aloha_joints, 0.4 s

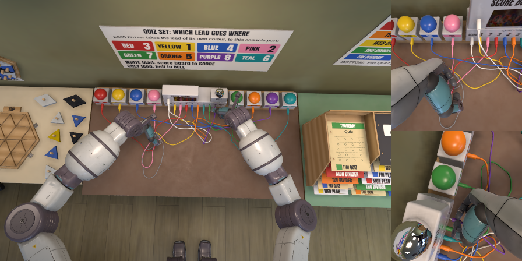R joints 79 26 -59 67 60 -72 138, 924 -99 53, 35 73 -59, -3 -62 -78, 0, tips 25 44 133, 28 68 136, 9 56 79. L joints 100 43 -91 82 89 -74 73, 757 185 99, -49 -45 -75, -67 -36 65, 10, tips 24 -36 133, 26 -80 135, 9 -55 93. Torso joints 492. Base. Camera 558 -4 1236, 22 0 -98, 2 -100 1
[1.738, 0.753, -1.591, 1.438, 1.548, -1.290, 1.277, 0.09, 0.024, -0.036, 0.133, 0.026, -0.080, 0.135, 0.009, -0.055, 0.093, 1.386, 0.455, -1.038, 1.165, 1.048, -1.254, 2.408, 0.00, 0.025, 0.044, 0.133, 0.028, 0.068, 0.136, 0.009, 0.056, 0.079, 0.492, 0.000, 0.000, 0.000]

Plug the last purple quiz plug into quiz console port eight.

[1.737, 0.753, -1.591, 1.439, 1.548, -1.290, 1.278, 0.09, 0.024, -0.036, 0.133, 0.025, -0.080, 0.136, 0.009, -0.055, 0.093, 1.387, 0.454, -1.039, 1.164, 1.046, -1.254, 2.409, 0.00, 0.028, 0.061, 0.124, 0.031, 0.052, 0.125, 0.009, 0.056, 0.078, 0.492, 0.000, 0.000, 0.000]
